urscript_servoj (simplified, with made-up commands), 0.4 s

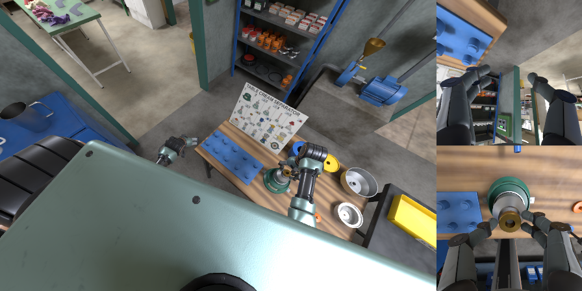R joints 5 -2 93 -4 -98 107, 442 -227 173, -1 -2 -100, -31 -95 2, 39, tips 0 -28 145, 12 28 147, -12 28 146. L joints -18 14 98 -1 -45 -66, 448 346 137, 58 15 -80, -26 97 0, 63, tips 0 41 146, 12 -39 147, -12 -39 147. Torso joints 922. Base. Camera 111 24 904, 42 17 -89, 37 -93 0
right: servoj([0.0858, -0.0430, 1.6192, -0.0628, -1.7177, 1.8762])
right: rq_move(176)
right: set_thumb([0.000, -0.028, 0.145])
right: set_index([0.012, 0.028, 0.147])
right: set_middle([-0.012, 0.028, 0.146])
left: servoj([-0.3075, 0.2373, 1.7142, -0.0191, -0.7904, -1.1563])
left: rq_move(128)
left: set_thumb([0.000, 0.041, 0.146])
left: set_index([0.012, -0.039, 0.147])
left: set_middle([-0.012, -0.039, 0.147])
set_torso([0.922])
set_base([0.000, 0.000, 0.0000])

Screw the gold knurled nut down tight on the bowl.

right: servoj([0.0690, -0.0461, 1.6371, -0.0707, -1.6993, 0.9604])
right: rq_move(171)
right: set_thumb([0.000, -0.030, 0.146])
left: rq_move(127)
left: set_index([0.012, -0.040, 0.147])
left: set_middle([-0.012, -0.040, 0.147])
set_base([0.000, 0.000, 0.0002])
